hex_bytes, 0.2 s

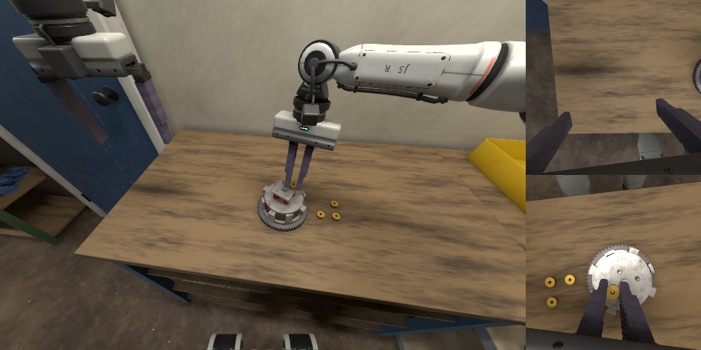R 79 335 298, -7 98 -18, -92 0 39, 18. L -270 204 312, 0 100 0, 100 0 0, 128. Base. Head 0 46. Camera 456, 0 72 70, 100 0 0

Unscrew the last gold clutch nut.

7FC7D77FE92E7FA274FF6800800800800800800000800800800800800
